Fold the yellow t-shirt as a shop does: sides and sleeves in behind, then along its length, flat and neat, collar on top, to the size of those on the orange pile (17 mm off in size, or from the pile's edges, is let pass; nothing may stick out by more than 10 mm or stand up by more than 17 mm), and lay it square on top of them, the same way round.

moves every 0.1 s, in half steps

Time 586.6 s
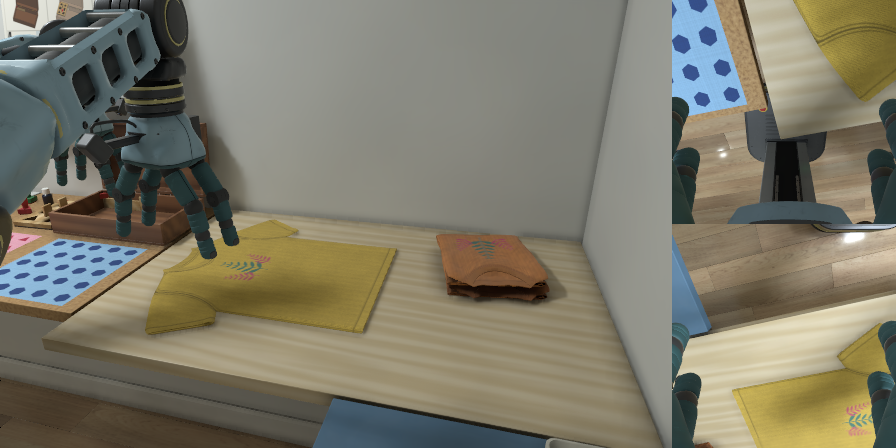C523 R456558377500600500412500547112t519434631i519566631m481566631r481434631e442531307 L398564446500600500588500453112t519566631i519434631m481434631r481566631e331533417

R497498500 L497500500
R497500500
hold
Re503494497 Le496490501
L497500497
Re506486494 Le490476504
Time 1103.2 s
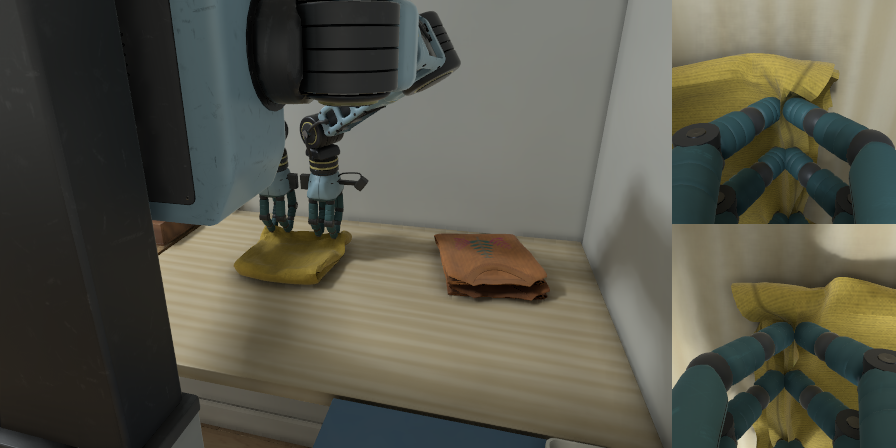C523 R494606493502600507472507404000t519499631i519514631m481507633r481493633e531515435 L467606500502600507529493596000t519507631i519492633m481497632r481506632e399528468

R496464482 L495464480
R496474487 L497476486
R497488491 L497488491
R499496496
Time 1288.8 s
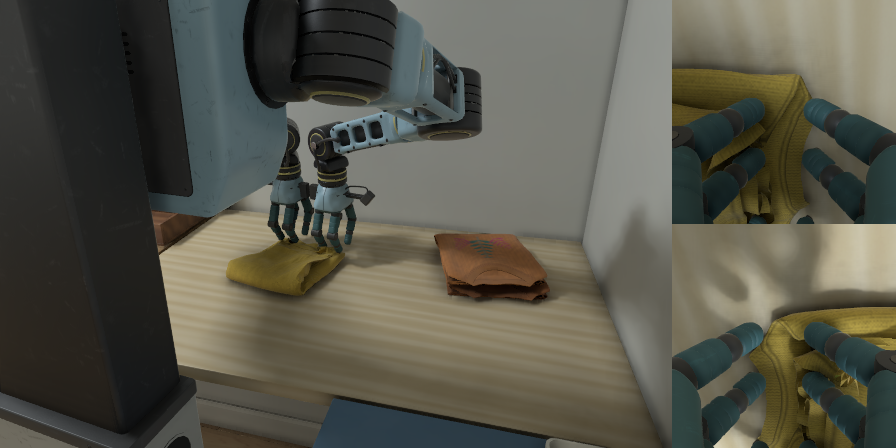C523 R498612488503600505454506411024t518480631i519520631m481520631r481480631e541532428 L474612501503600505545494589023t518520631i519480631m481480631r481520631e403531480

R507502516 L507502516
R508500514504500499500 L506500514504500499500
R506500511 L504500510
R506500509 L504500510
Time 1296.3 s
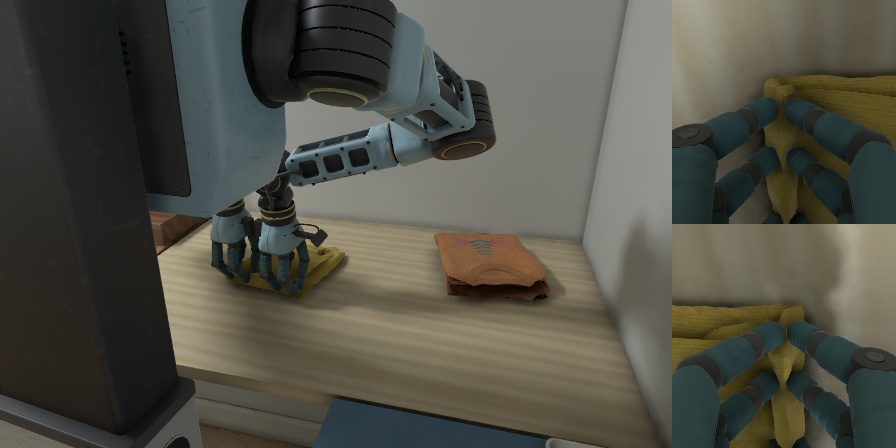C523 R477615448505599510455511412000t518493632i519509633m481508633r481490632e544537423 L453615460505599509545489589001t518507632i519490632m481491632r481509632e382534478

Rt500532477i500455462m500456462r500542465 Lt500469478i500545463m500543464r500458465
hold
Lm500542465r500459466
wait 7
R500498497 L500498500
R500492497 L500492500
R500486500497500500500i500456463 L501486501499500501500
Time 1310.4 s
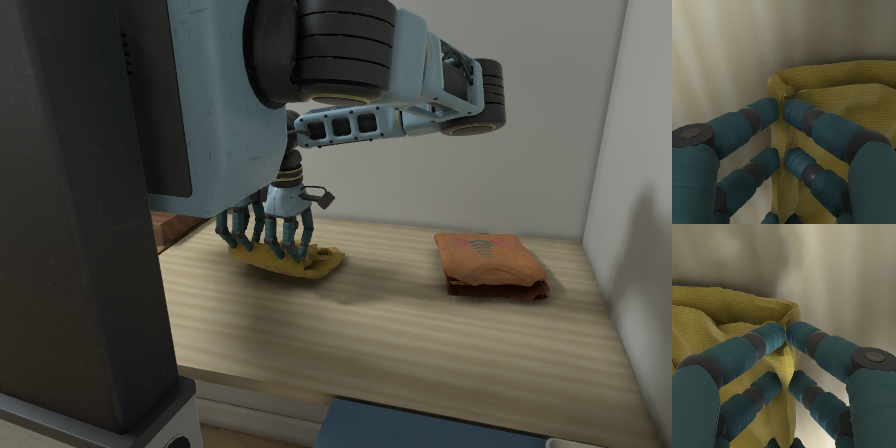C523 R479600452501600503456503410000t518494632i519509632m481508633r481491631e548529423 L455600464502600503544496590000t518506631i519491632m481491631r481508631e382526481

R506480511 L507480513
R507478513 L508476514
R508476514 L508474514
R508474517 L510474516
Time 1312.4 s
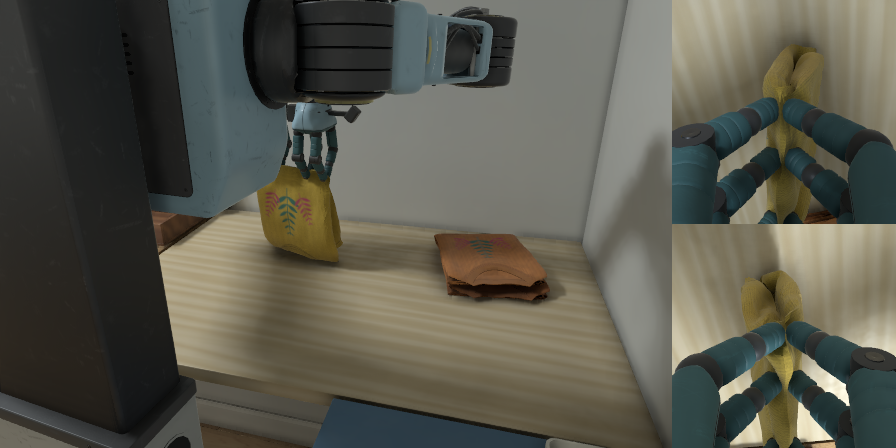C523 R491568475501600503458503410000t518494632i519509632m481508633r481491631e550514425 L467568486502600503542496591000t518506631i519491632m481491631r481508631e389512484

R517462511501494499500 L514462506501494501500
R518464507501492499500 L516464502503492500500
R520466506501492499500 L516466499503490500500
R520468506501490499500 L516468499501490499500
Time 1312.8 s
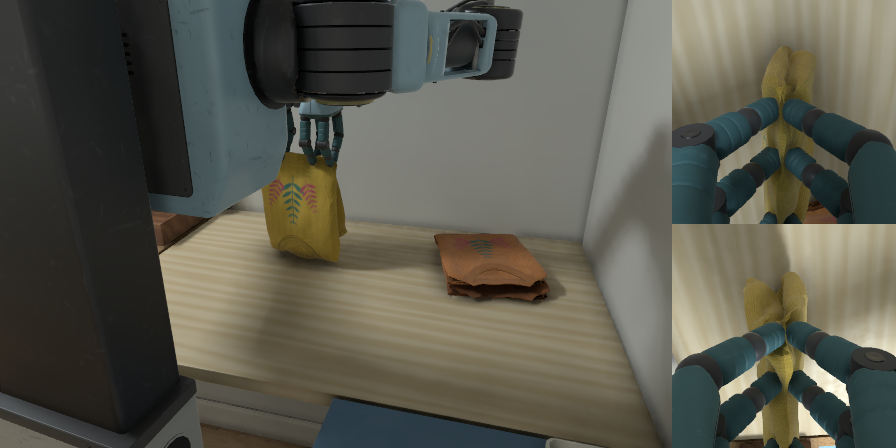C523 R494562476502600504462504408000t518494632i519509632m481508633r481491631e551511425 L469562487502600504538495592000t518506631i519491632m481491631r481508631e392509484

R517472506501490499500 L514472497500492500500
R516474504501490499500 L513474496500492500500
R514476503500492500500 L511476494501492499500
R514478500501492501500 L510478493501492499500
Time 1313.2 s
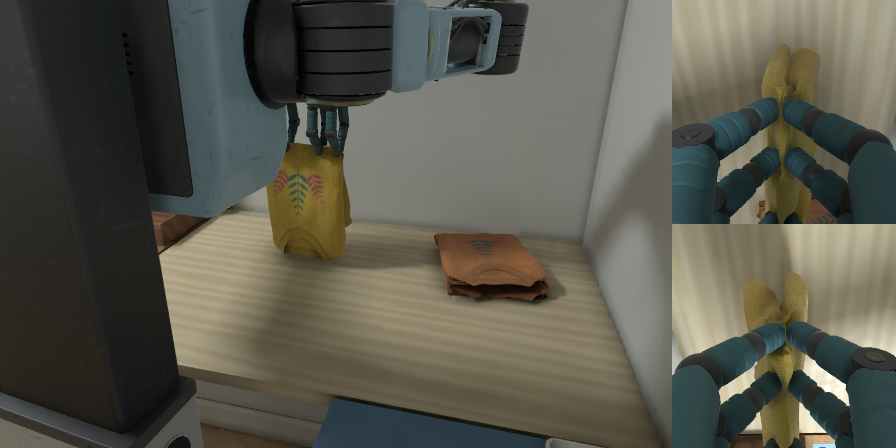C523 R497558477502600504467505406000t518494632i519509632m481508633r481491631e552509424 L471558487502600505534495594000t518506631i519491632m481491631r481508631e394507484

R513480499501492501500 L510480493501492499500
R513482499501492499500 L509482492500492500500
L507488493
hold
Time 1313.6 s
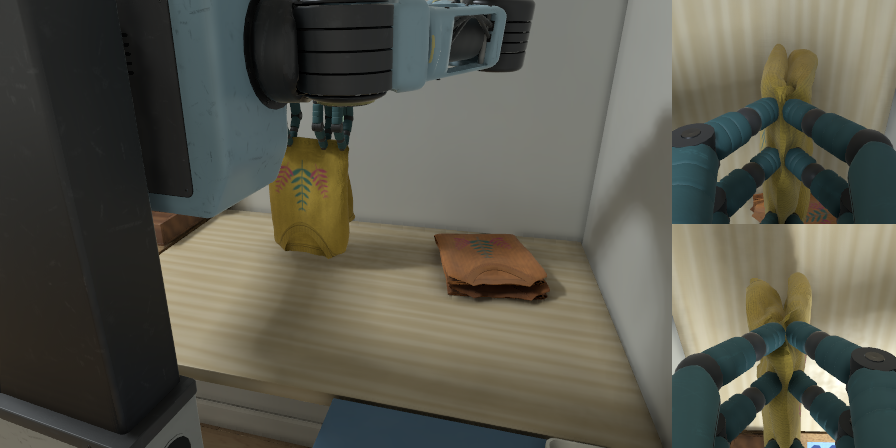C523 R499555478502600505471505405000t518494632i519509632m481508633r481491631e553508422 L473555486501600505530495595000t518506631i519491632m481491631r481508631e396506484

hold
hold
hold
hold
R497498497
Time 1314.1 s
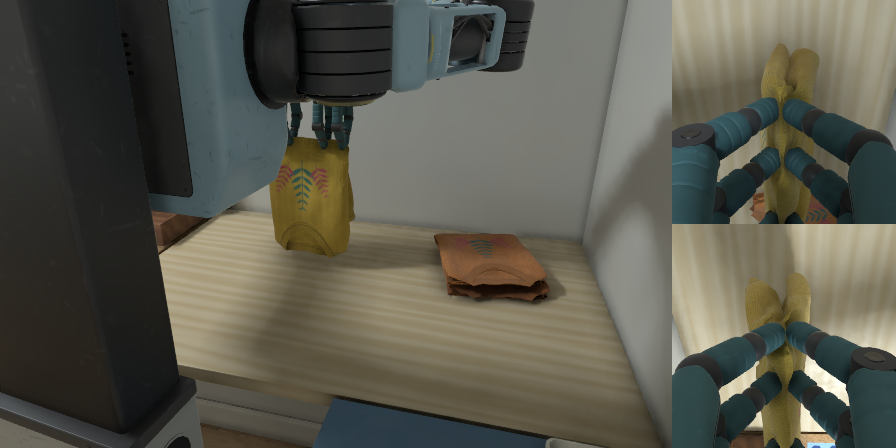C523 R499555478502600505471505405000t518494632i519509632m481508633r481491631e553508422 L473555486502600505530495595000t518506631i519491632m481491631r481508631e396506484

hold
hold
R499498499
hold
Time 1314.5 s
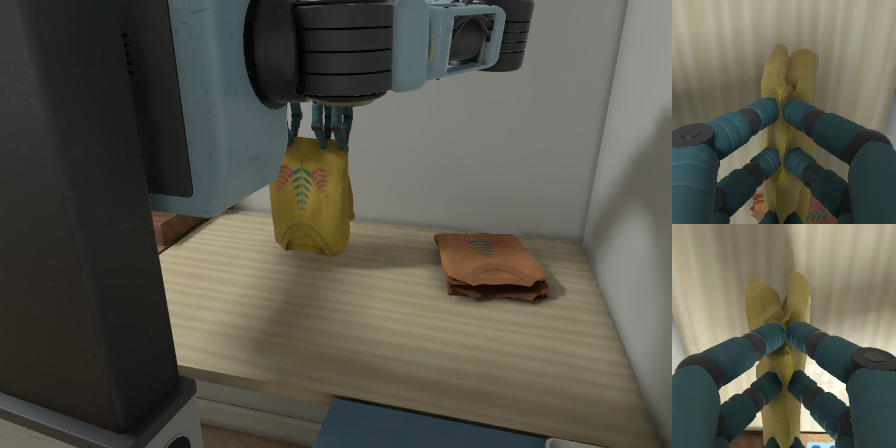C523 R499555478502600505471505405000t518494632i519509632m481508633r481491631e553507422 L473555486502600505530495595000t518506631i519491632m481491631r481508631e396506484

hold
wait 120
R506496497500498500500 L504496496501496499500
R513494499500494500500 L511494494501494499500
R520492500500490500500 L517492492500490500500
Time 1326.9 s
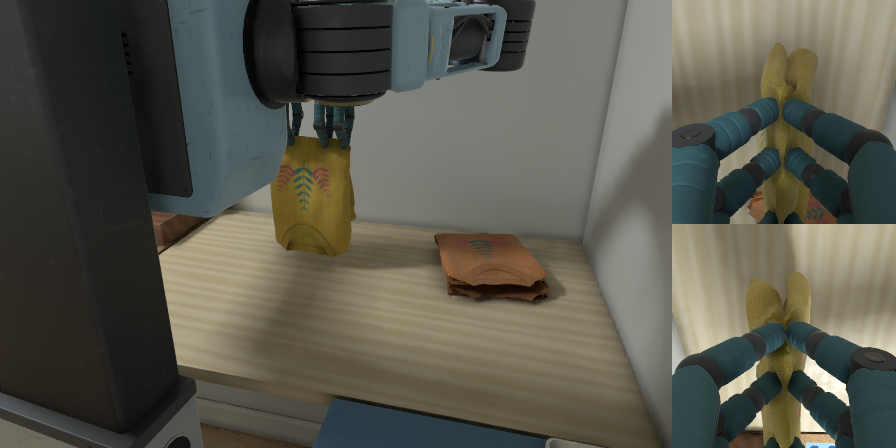C523 R500554478502600505473505404000t518494632i519509632m481508633r481491631e554507422 L474554485502600505528494596000t518506631i519491632m481491631r481508631e397506484

R524490499501490501500 L521492490500490500500
R527490499501488501500 L524490488500488500500
R530490499501486499500 L527490488501486499500
R533490499501484499500 L530490485501486499500
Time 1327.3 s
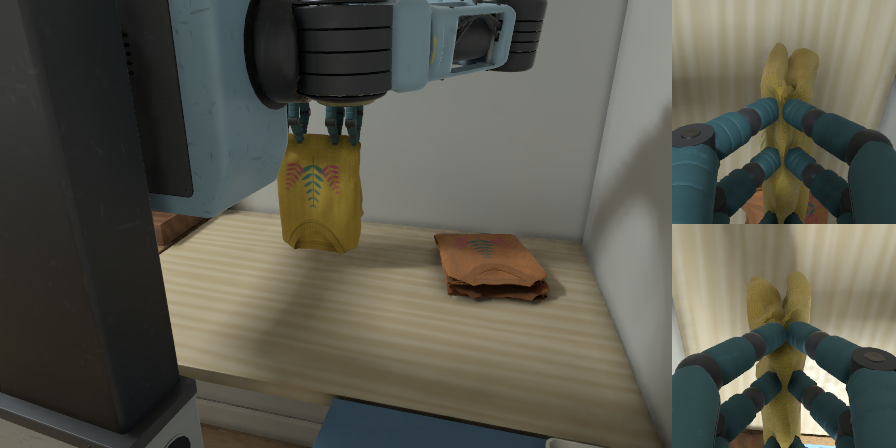C523 R505553478501600506480506402000t518494632i519509632m481508633r481491631e556507419 L479553484501600505520494598000t518506631i519491632m481491631r481508631e401505483

R535490499501484499500 L533490485500484500500
R538488499500482500500 L536488482500482500500
R544488499500480500500 L541488479500480500500
R548488498500478500500 L546488475501478499500
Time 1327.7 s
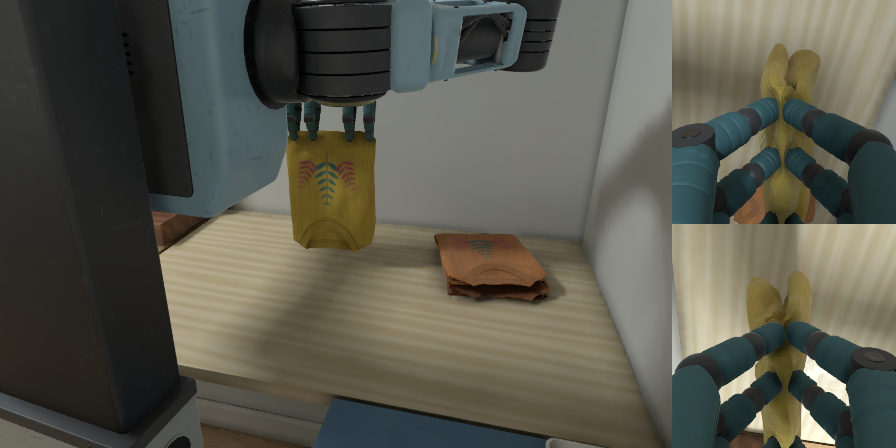C523 R511551478500600506489506401000t518494632i519509632m481508633r481491631e559507416 L485551481501600505511495599000t518506631i519491632m481491631r481508631e408504482

R550488496501476499500 L548488475501476499500
R552488496501476499500 L551488472501476499500
R552490496501474499500 L553490471501474499500
R552492496500474500500 L554492469501474499500
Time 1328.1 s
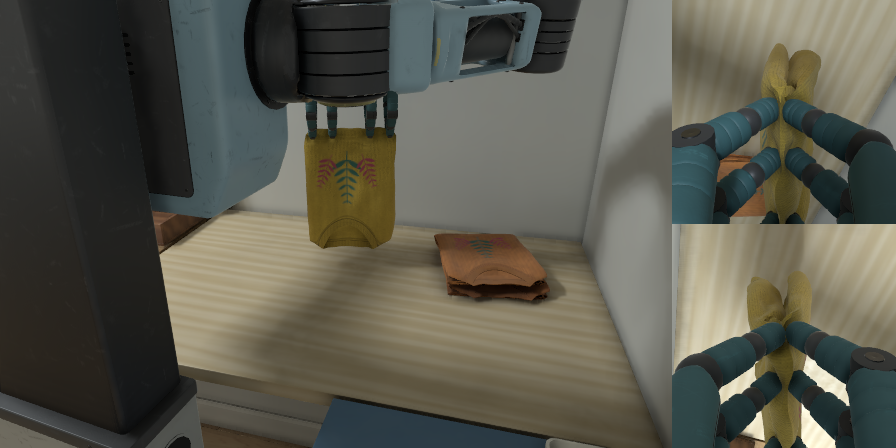C523 R522549478499600506506506400000t518494632i519509632m481508633r481491631e562507411 L495549476500600506495494600000t518506631i519490632m481491631r481508631e418502479

R552492493500474500500 L554492469501474499500
R550492493501476499500 L553494471501474499500
R547492491501476499500e514496475 L551494469501476499500
R544494491501478499500e513496476 L548494469501478499500
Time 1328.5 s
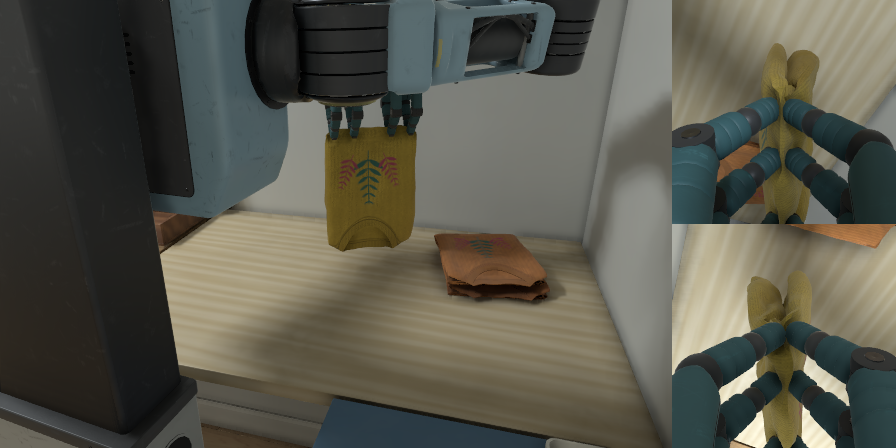C523 R530548477499600507518507402000t518494631i519509632m481508633r481492631e565507406 L503549472499600507481493598000t518506631i519490632m481491631r481508631e428501474

R541494491500478500500r500540467e512496477 L547494471500478500500
R538496490500480500500 L543496472500480500500
R534496492500482500500 L538496474501482499500
R530496490501484499500 L533496476501484499500
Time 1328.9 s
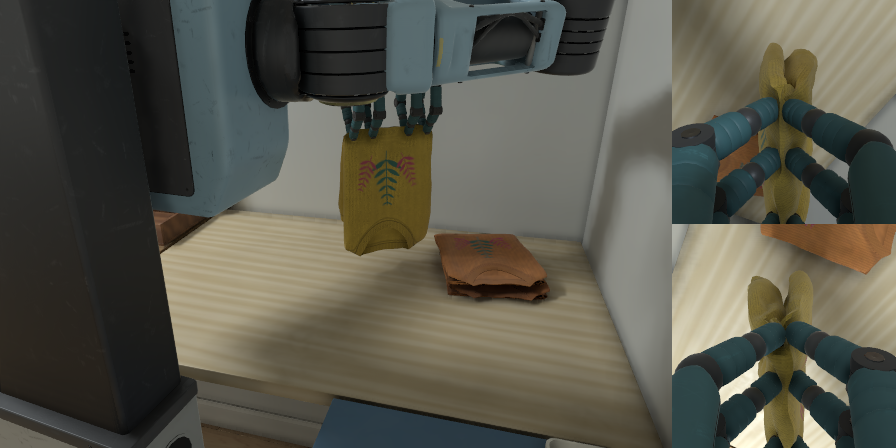C523 R538548475497600506531507405000t518494631i519509632m481508633r481492631e567506402 L512548466498600507469493595000t518506631i519490632m481491631r481508631e436500468

R526496492501484499500 L529496478501486499500
R521498490501486499500 L526498480501486499500
R518498493500488500500 L523498483501488499500
R517498492500490500500 L520500483500490500500
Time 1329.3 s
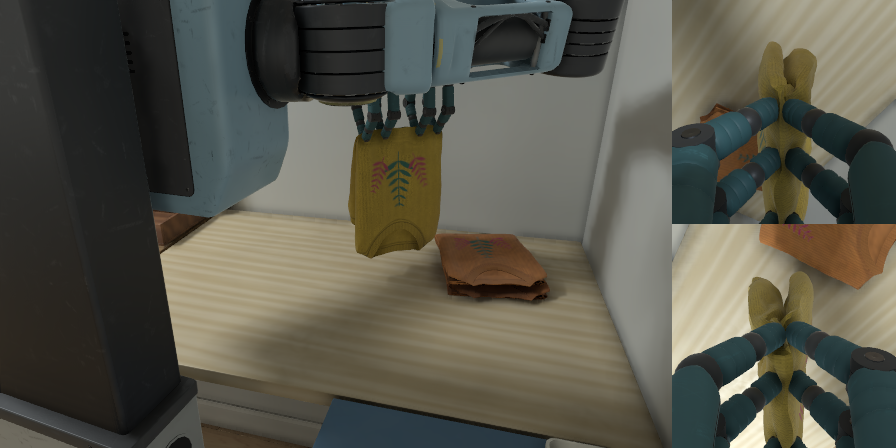C523 R541548474497600507538507408000t518494631i519509632m481508633r481492631e568507399 L517548464497600507462492592000t518506631i519491632m481491631r481508631e442500464

R514498494500492500500 L517498486500492500500
R509498494 L511498489
L504498493500496497500
hold
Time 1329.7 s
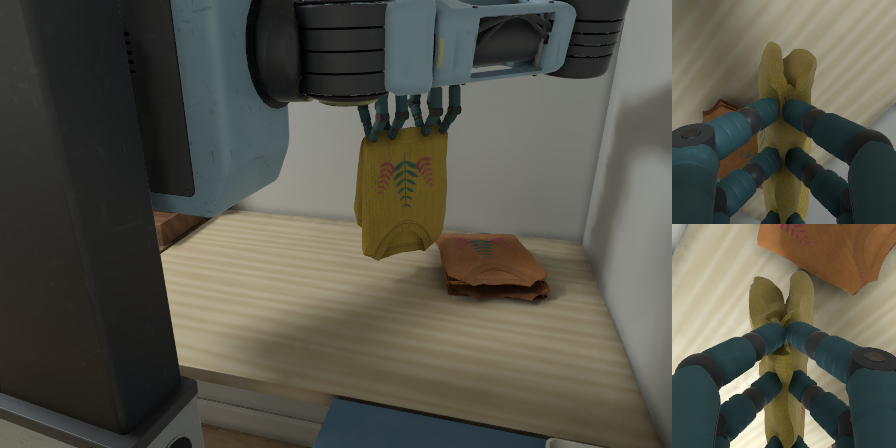C523 R544548473496600507541507409000t518494631i519509632m481508633r481492631e569507398 L520548462497600507458493591000t518506631i519491632m481492631r481508631e445500460

hold
L496498499500500500500
L496498499
R499498499501498499500
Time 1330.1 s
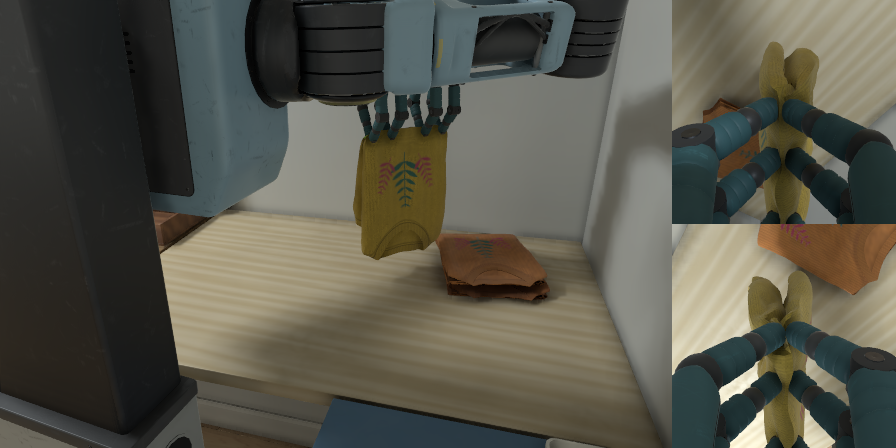C523 R544548473497600507541507409000t518494631i519509632m481508633r481492631e569507398 L520548462497600507458493591000t518505631i519490632m481492631r481508631e445500461

hold
hold
R496498499
hold
R496498499
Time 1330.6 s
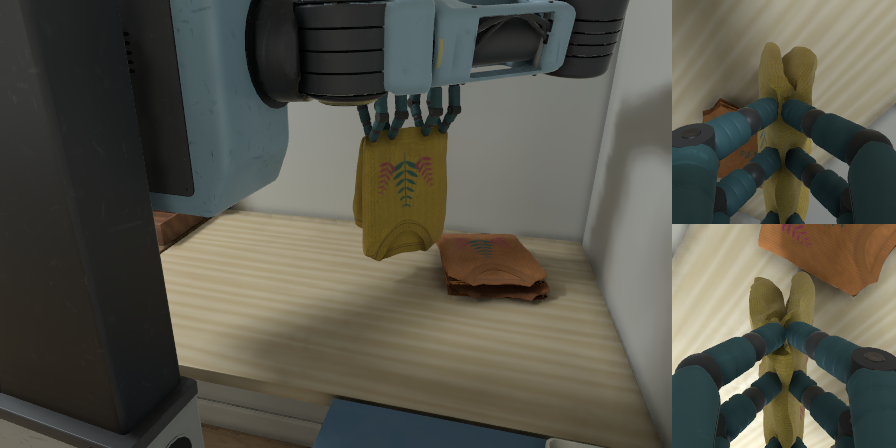C523 R544548473497600507542508410000t518494631i519509632m481508633r481492631e569507398 L520548462497600507458493591000t518505631i519490632m481492631r481508631e445500461

R494498500 L493498499
hold
hold
hold
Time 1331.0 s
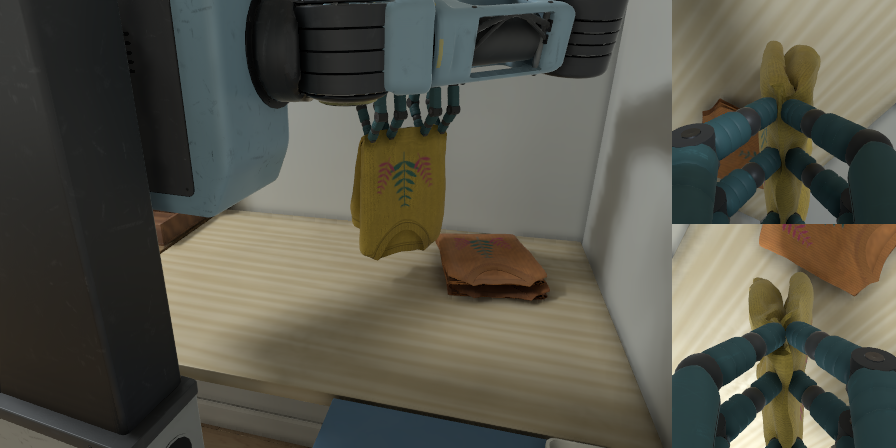C523 R543548474497600507542508410000t518494631i519509632m481508633r481492631e569507398 L519548462497600507458493591000t518505631i519490632m481492631r481508631e444500461

R497498497
hold
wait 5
Re499486501
Re499464496
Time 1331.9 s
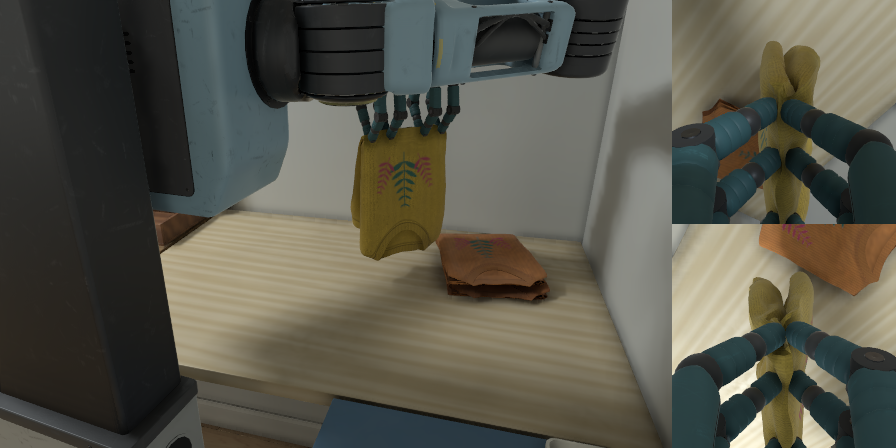C523 R543548473497600507542508410000t518494631i519509632m481508633r481492631e569506398 L519548462497600507458493591000t518505630i519490632m481492631r481508631e444500461

Re496444496
Re493436496
R496496499500500500500e489434497
R496498499e484426496
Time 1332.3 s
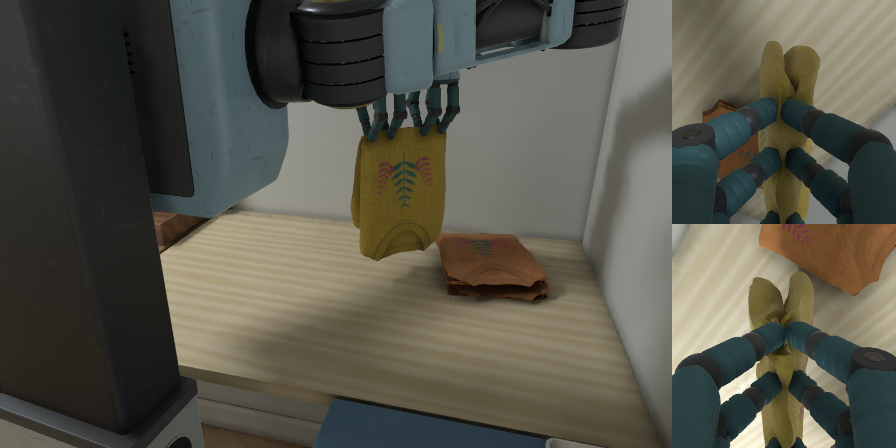C523 R543548473497600507542507410000t518494631i519509632m481508633r481492631e568498397 L519548462497600507458493591000t518505630i519490632m481492631r481508631e444500461

Re479416496
Re477428497
Re473432501
R500498497e475444503
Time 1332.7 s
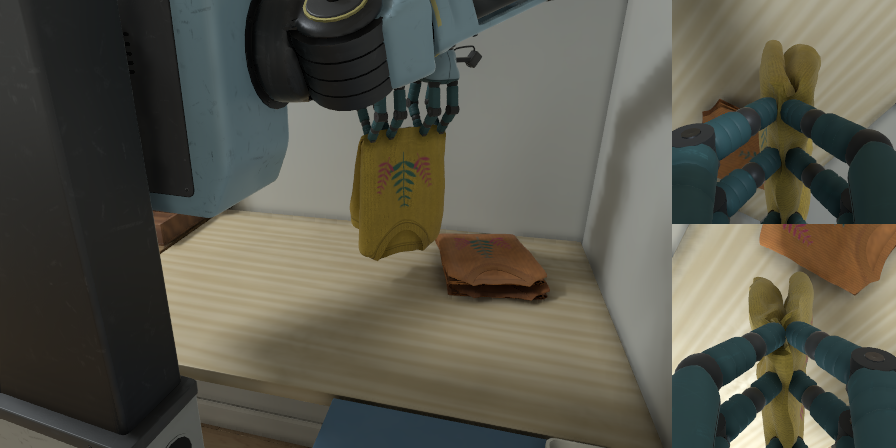C523 R543548474497600507542507410000t518494631i519509632m481508633r481492631e564484396 L519548462497600507458493591000t518505630i519490632m481492631r481508631e444500461

Re482466504
hold
hold
hold
hold
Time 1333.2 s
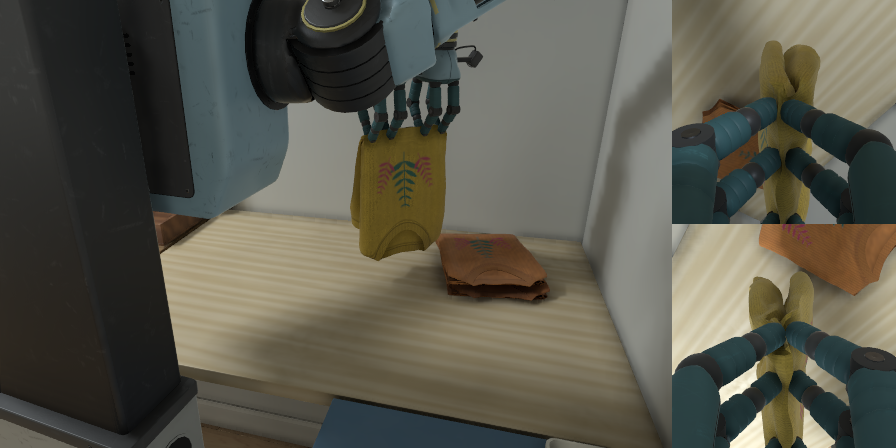C523 R543548473497600507542507410000t518494631i519509632m481508633r481492631e562480396 L519548462497600507458493591000t518505630i519490632m481492631r481508631e444500461

hold
hold
hold
hold
Lt501471480
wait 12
Lt500471480
hold
hold
hold
hold
hold
hold
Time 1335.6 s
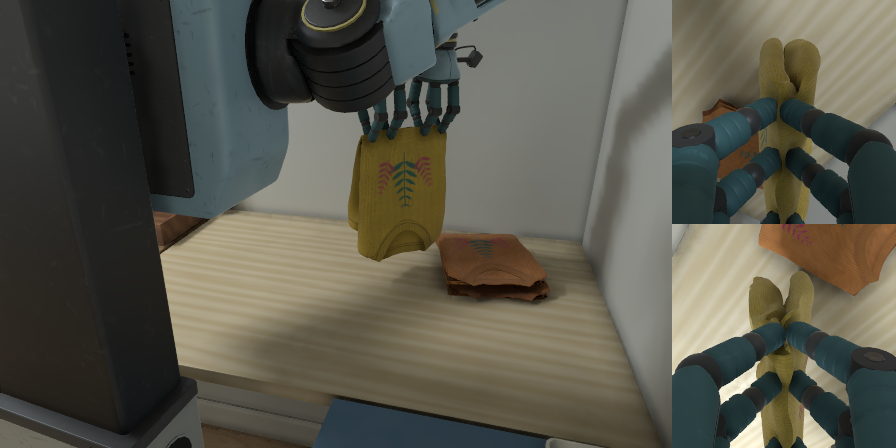C523 R543548473497600507542507410000t518494631i519509632m481508633r481492631e562480396 L519548462497600507458493591000t518505630i519490632m481492631r481508631e444500461

hold
hold
hold
hold
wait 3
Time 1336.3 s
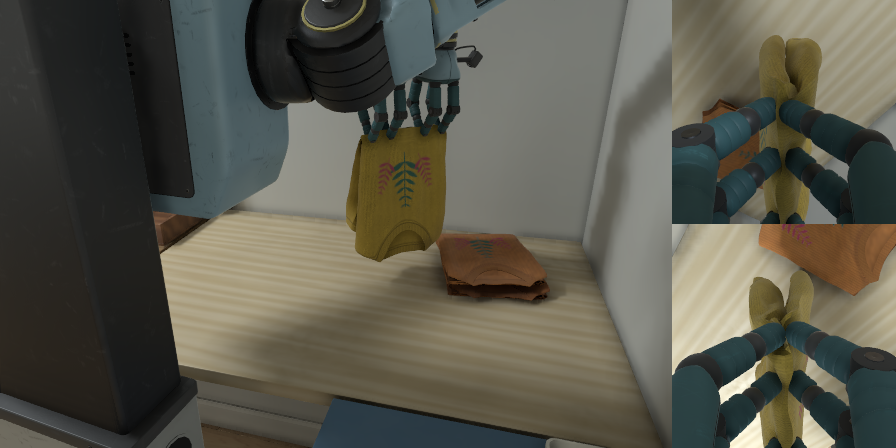C523 R543548473497600507542507410000t518494631i519509632m481508633r481492631e562480396 L519548462497600507458493591000t518504630i519490632m481492631r481508631e444500461

hold
hold
hold
hold
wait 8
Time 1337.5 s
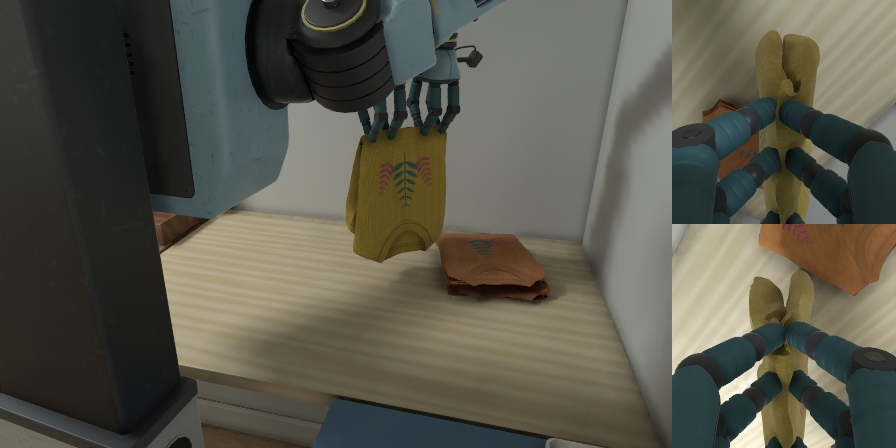C523 R543548473497600507542507410000t518494631i519509632m481508633r481492631e562480396 L519548462497600507458493591000t518504630i519490632m481492631r481508631e444500461

B502500493
B505499480
B509498463
L501500499 B513497449
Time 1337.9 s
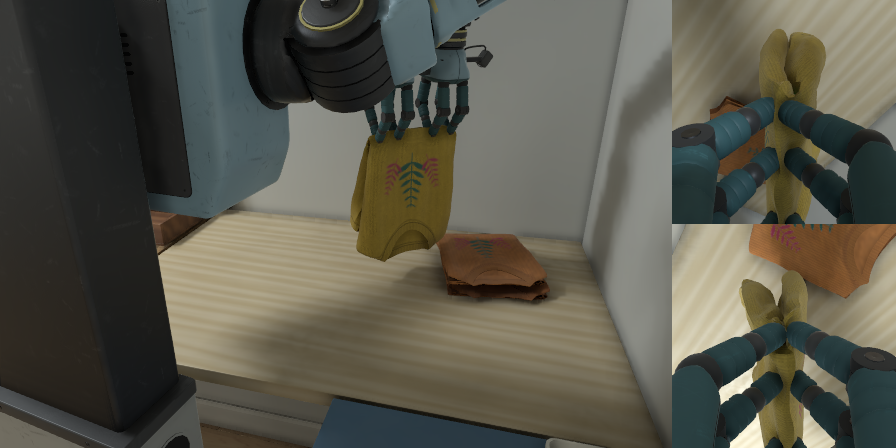C523 R547547471497600507539507408000t518494631i519509632m481508633r481492631e564480391 L522547460498600507461493592000t518504630i519490632m481492631r481508631e450500462

B516496438
B517496430
B518495426
B518495427
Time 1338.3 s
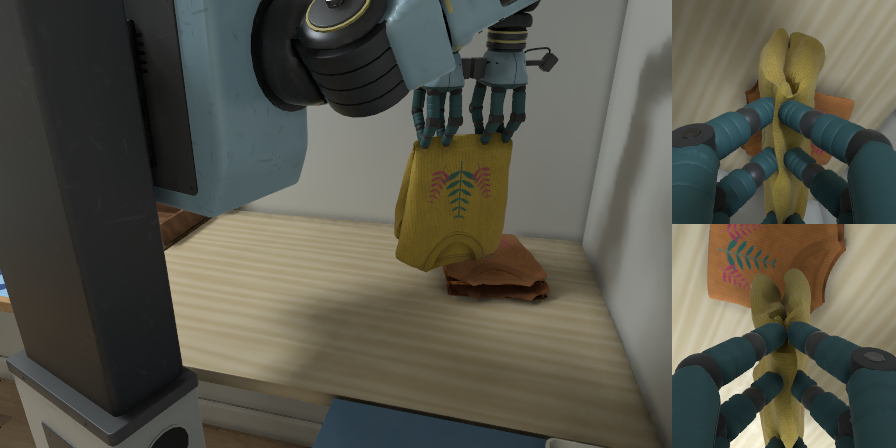C523 R570548453499600507519507402000t518494631i519509632m481508633r481492631e569480373 L543548448499600507482493598000t518504630i519490632m481492631r481508631e470500465

B517496431
B515497439
B512497450
B509498464
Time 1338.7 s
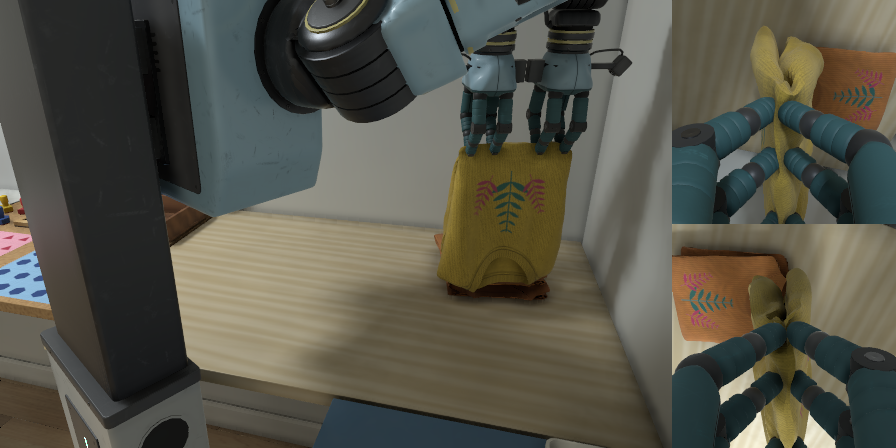C523 R585548435500600508501508400000t518494631i519509632m481508633r481492631e570480356 L558548434500600507499493600000t517504630i519490632m481491631r481508631e489500464

B505499480
hold
hold
hold
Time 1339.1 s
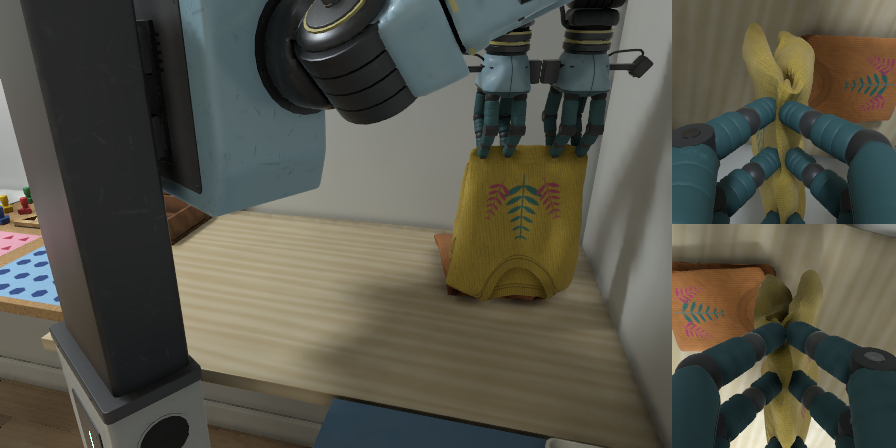C523 R587548431500600507498507400000t518494631i519509632m481508633r481492631e569480353 L560548431500600507503493600000t517504630i519490633m481491631r481508631e493500464

hold
hold
hold
hold
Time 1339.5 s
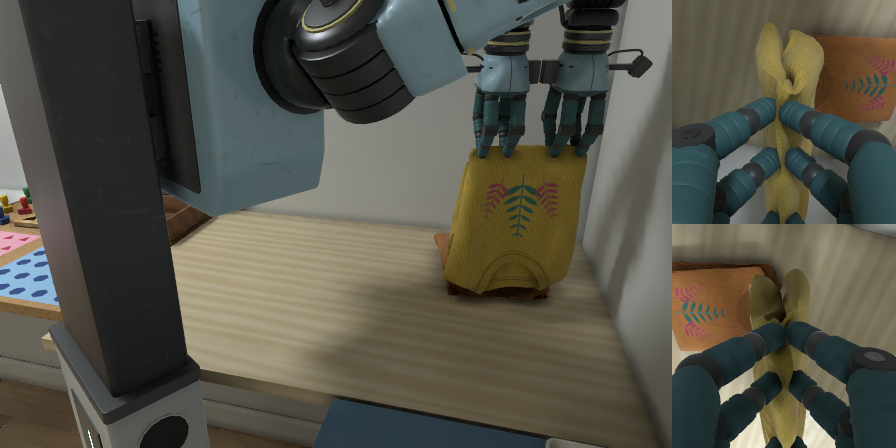C523 R587548431500600507498507400000t518494631i519509632m481508633r481492631e569480353 L560548431500600507503493600000t517504630i519490633m481491631r481508631e493500464

hold
hold
hold
hold
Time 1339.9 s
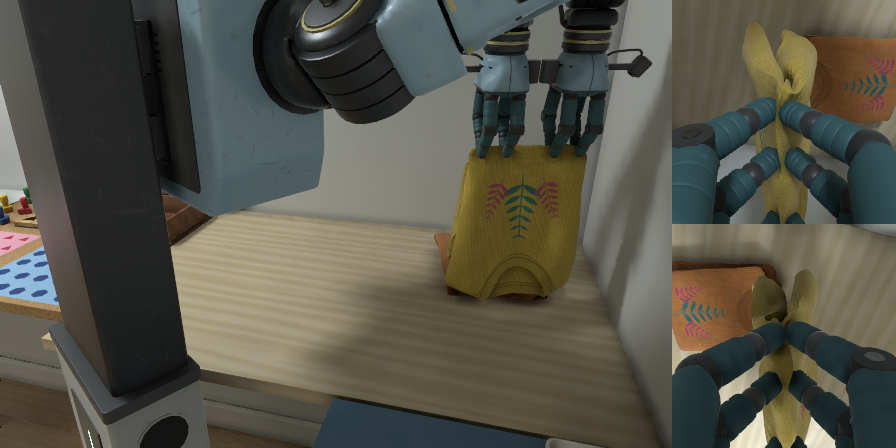C523 R587548431500600507498507400000t518494631i519509632m481508633r481492631e569480353 L560548431500600507503493600000t518504630i519490633m481491631r481508631e493500464

hold
hold
hold
hold
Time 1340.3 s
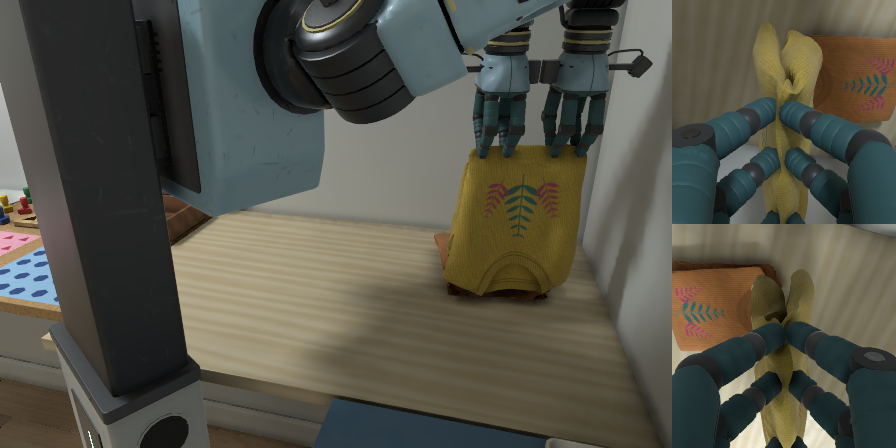C523 R587548431500600507498507400000t518494631i519509632m481508633r481492631e569480353 L560548431500600507503493600000t518504630i519490633m481491631r481507631e493500464

hold
hold
hold
hold
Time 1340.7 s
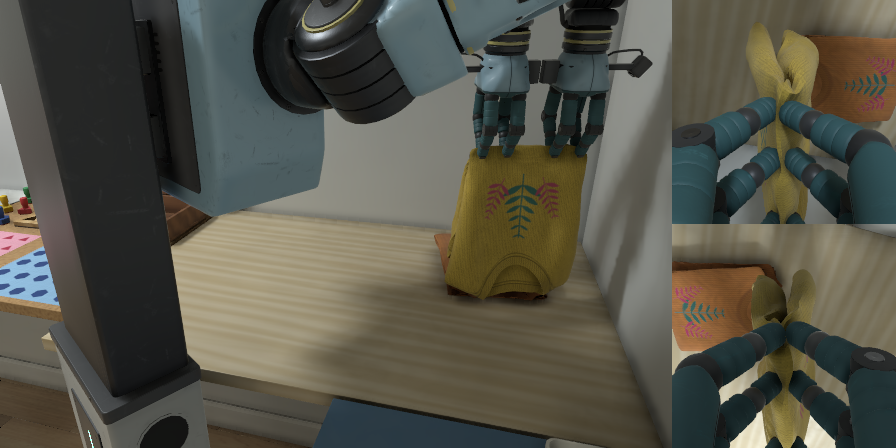C523 R587548431500600507498507400000t518494631i519509632m481508633r481492631e569480353 L560548431500600507503493600000t518504630i519490632m481491631r481507631e493500464

hold
hold
hold
hold
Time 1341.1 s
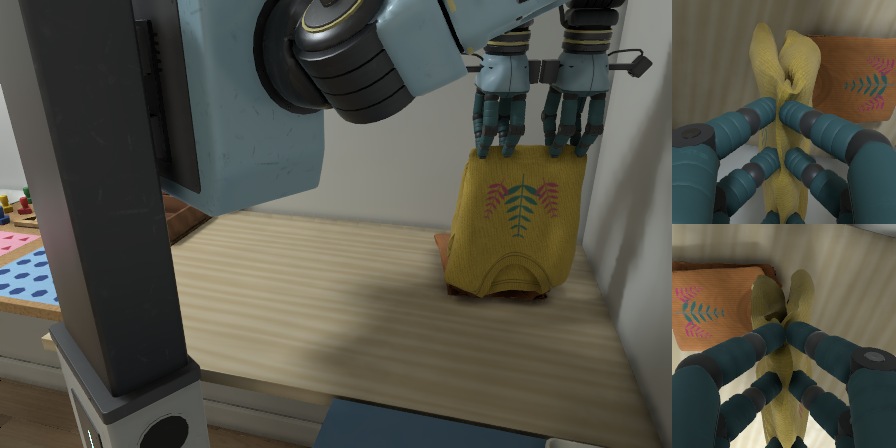C523 R587548431500600507498507400000t518494631i519509632m481508633r481492631e569480353 L560548431500600507503493600000t518504630i519490633m481491631r481507631e493500464

hold
hold
hold
hold
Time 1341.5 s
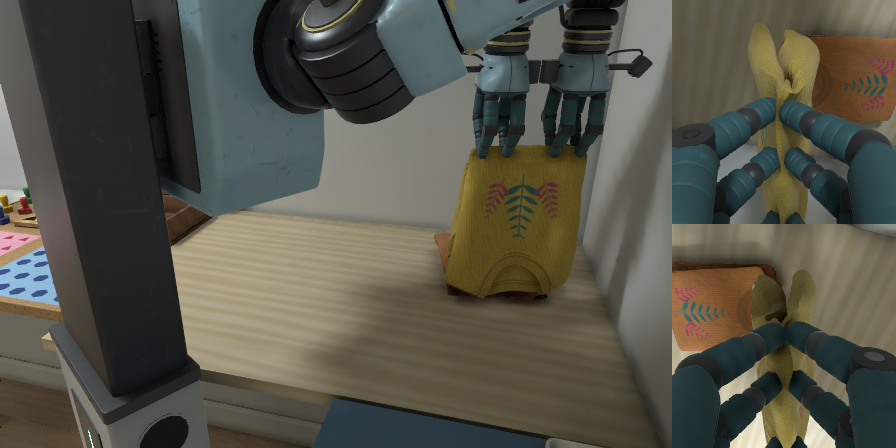C523 R587548431500600507498507400000t518494631i519509632m481508633r481492631e569480353 L560548431500600507503493600000t518504630i519490632m481491632r481507631e493500464

hold
hold
R496504501 L496504501
R497510503500498500500e507514504 L494510503500498500500
R499516504e510520507 L496516504
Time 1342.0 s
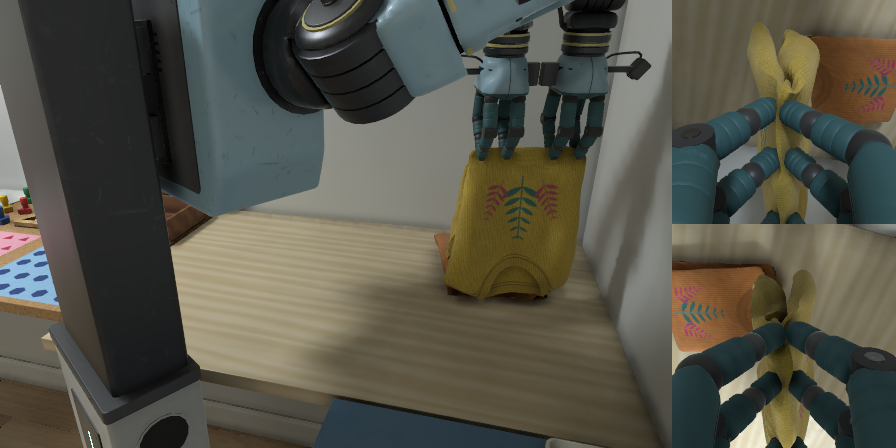C523 R587549431500600507498507400000t518494631i519509632m481508633r481492631e570480353 L560549431500600507502493600000t518504630i519490632m481491632r481507631e493501464

R499522504e511524506 L497522506
R497528506e513528507 L496528507
R497532506e513532507 L496534507
R497534508e511528511 L497534508
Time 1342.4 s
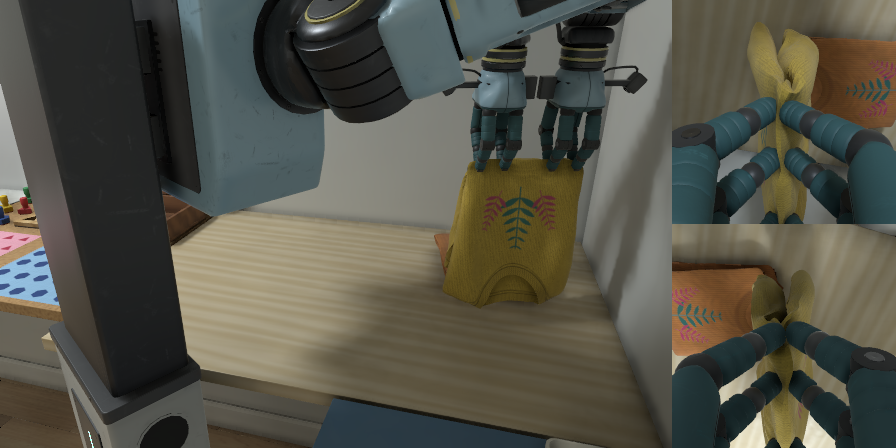C523 R587554432500600507499507400000t518494631i519509632m481508633r481492631e572485354 L560554433500600507502493600000t518504630i519490632m481491632r481507631e493503465

R497534508 L497536508
R499532507 L496532507
R497528506 L496528507
R496522504500502500500 L496522504
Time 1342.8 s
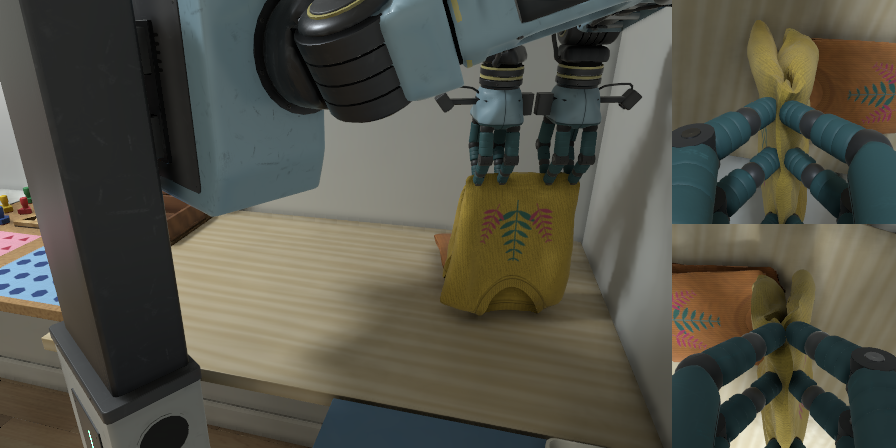C523 R587559433500600507499507400000t518494631i519509632m481508633r481492631e573488356 L560559434500600507502493600000t518504630i519490632m481491632r481507631e492506466

R497516503 L496516504
R497510503 L496510501
hold
hold
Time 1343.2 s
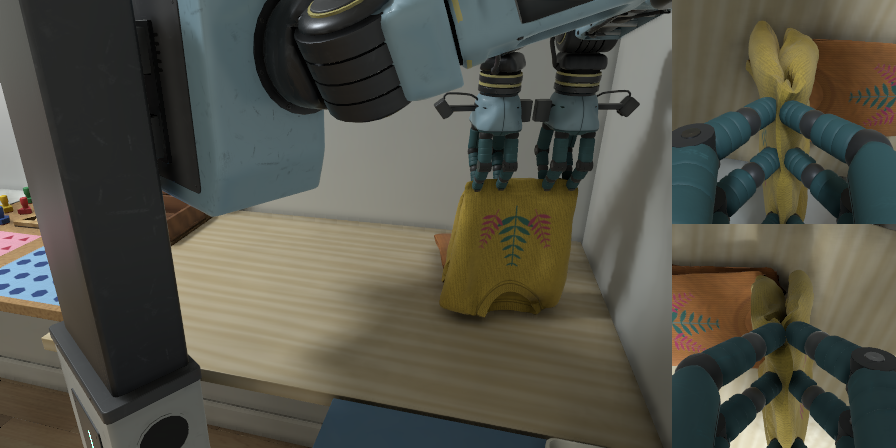C523 R587562434500600507498507400000t518494631i519509632m481508633r481492631e573488357 L560562434500600507502493600000t518504630i519490632m481491632r481507631e492507467

R496498499
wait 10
R497498500
hold
hold
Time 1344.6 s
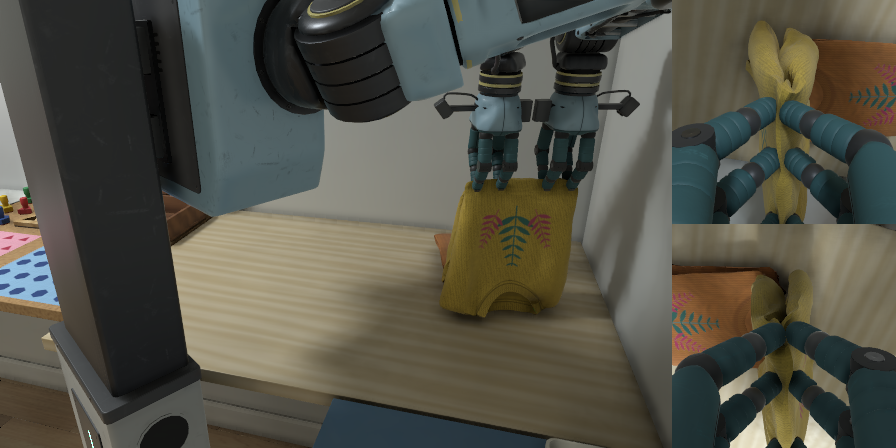C523 R587562434500600507498507400000t518494631i519509632m481508633r481492631e573488356 L560562434500600507502493600000t518504630i519490632m481491632r481507631e492507467

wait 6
R497498497 L499500499
R499500493 L500500494
R502502490e504516490 L502502490
R503504489e506520489 L502504487
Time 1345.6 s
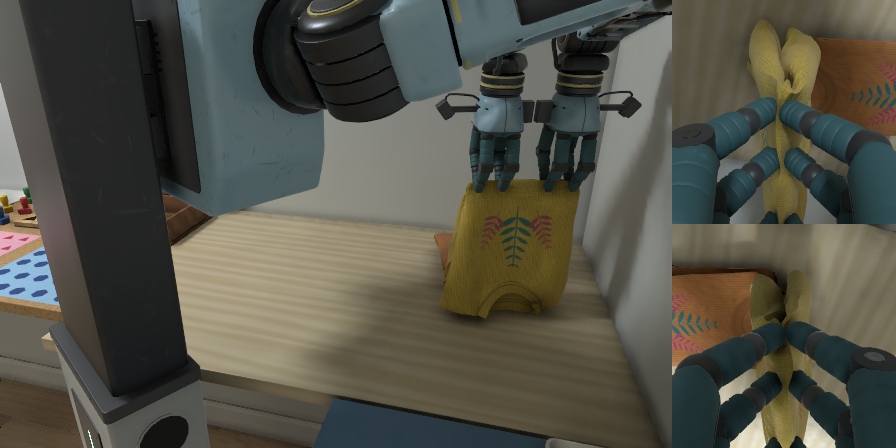C523 R588562433500600507498507400000t518494631i519509632m481508633r481492631e573489356 L561562433500600507502493600000t518504630i519490632m481491632r481507631e493507466

R503508489 L500508489
R503510489 L502510490
R501516493 L500516494
R500520494 L500520494
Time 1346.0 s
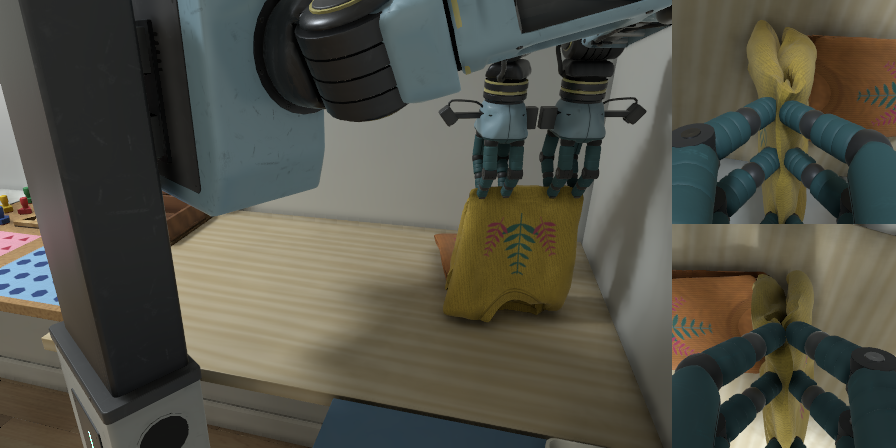C523 R589564431500600507498507400000t518494631i519509632m481508633r481492631e574492354 L562564432500600507502493600000t518504630i519490632m481491632r481507631e493508464

R500520497 L500522497
R499520499 L499520499
R499516501 L496516501
R497514503 L496514504
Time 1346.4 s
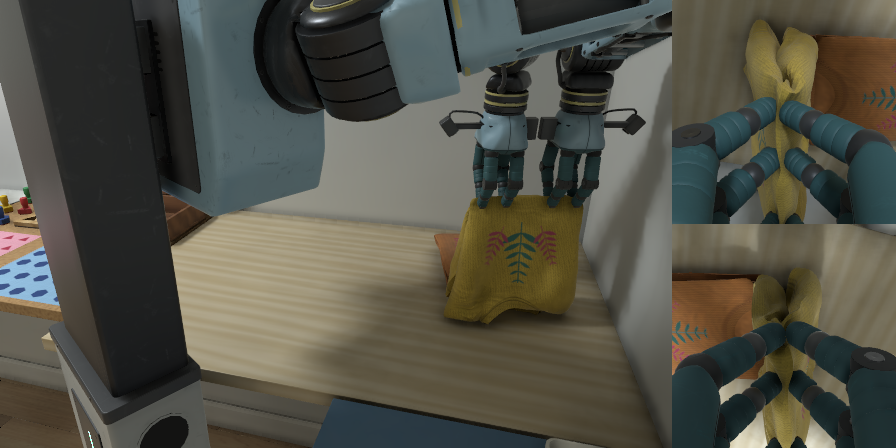C523 R589568431500600507498507400000t518494631i519509632m481508633r481492631e574493354 L562568431500600507502493600000t518504630i519490632m481491632r481507631e494510463

R496510504 L496510504
R496508504 L496508504
hold
R497502500 L496502501
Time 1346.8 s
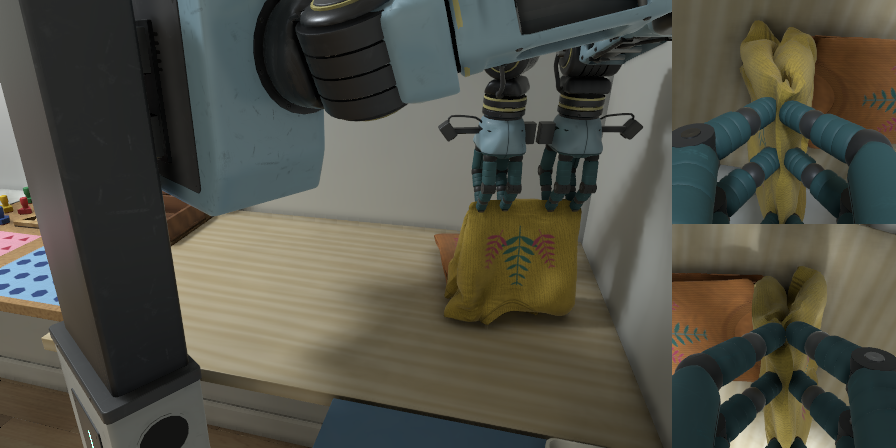C523 R589569432500600507498507400000t518494631i519509632m481508633r481492631e575494355 L562569432500600507502493600000t518504630i519490632m481491632r481507631e494511463

hold
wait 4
R497496506 L497498506
R497496514 L497496514
R498494521 L498494521
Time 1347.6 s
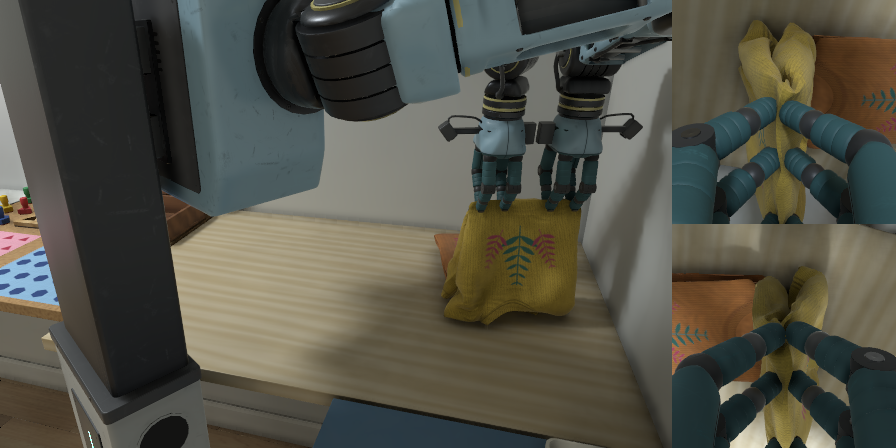C523 R589569432500600507498507400000t518494631i519509632m481508633r481492631e575494356 L562569433500600507502493600000t518504630i519490632m481491632r481507631e493511464

R497496525503500500500 L497494525503500500500
R497494531 L497496531
R497496534 L495496535
R498496541504500499500 L497498542503500500500
